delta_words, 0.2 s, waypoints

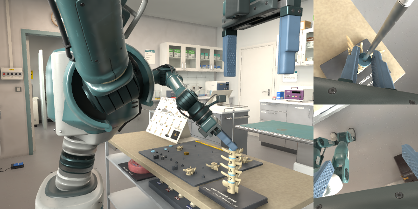R 155 -22 354, 0 100 0, 31 0 -95, 110. L 245 205 694, 69 70 -18, -25 0 -97, 20. Base. Camera 1233, 0 10 100, 100 1 0

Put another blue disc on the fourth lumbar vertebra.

R right 0 L down 1 tipleft 1 open 12 B500500500
